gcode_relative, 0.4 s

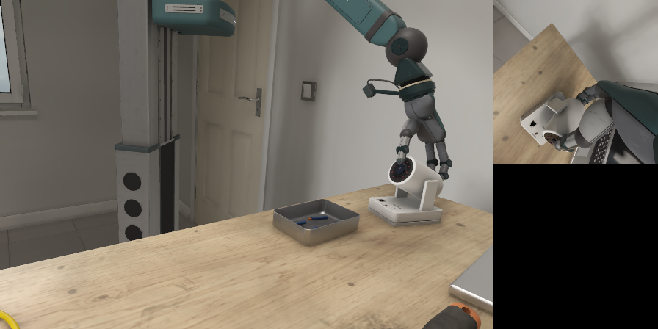R 647 -402 96, -19 -55 -81, 81 38 -45, 79, tips 15 1 124, 21 95 125, 4 96 125. Camera 426 -1096 255, -16 95 -26, 98 18 6

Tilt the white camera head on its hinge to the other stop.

G91 G1 X-9.8 Y8.4 Z-1.3 A-4.9 B9.3 C27.8 S64.4
